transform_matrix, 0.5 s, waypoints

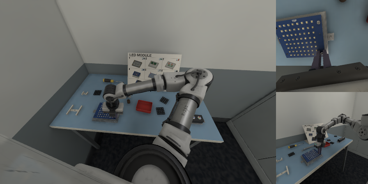R 488 256 41, -1 11 -99, 33 -94 -11, 8. Base. Camera 247 23 579, 66 20 -72, 29 -96 0
matrix: 0.945 0.328 -0.014 0.488 0.327 -0.938 0.113 0.256 0.024 -0.111 -0.994 0.041; gripper: 0.008
base: 0.000 0.000 0.000

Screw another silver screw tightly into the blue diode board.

matrix: 0.670 -0.743 -0.018 0.487 -0.737 -0.667 0.108 0.256 -0.093 -0.059 -0.994 0.041
